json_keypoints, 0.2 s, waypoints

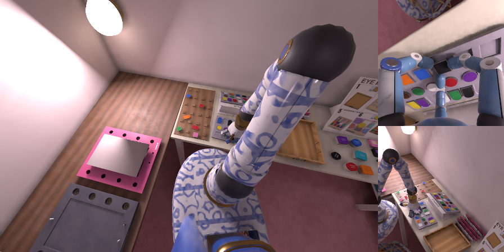R 300 -123 11, 0 -1 -100, 97 23 0, 28, tips 0 -22 132, 19 10 132, -19 10 132. Base. Camera 6 145 720, 49 -4 -87, -9 -100 0
{"arm": {"points": [300.5, -122.6, 130.8, 277.1, -128.7, 10.9, 323.3, -117.7, 10.7], "thumb": [0.0, -22.5, 132.3], "index": [18.8, 10.0, 132.2], "middle": [-19.1, 9.9, 132.4]}, "base": [0.0, 0.0, 0.000]}

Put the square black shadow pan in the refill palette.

{"arm": {"points": [300.5, -122.6, 133.2, 275.6, -129.0, 13.3, 324.9, -117.3, 13.1], "thumb": [0.0, -23.7, 132.1], "index": [20.3, 11.0, 132.1], "middle": [-20.0, 10.3, 132.2]}, "base": [0.1, 0.0, 0.000]}
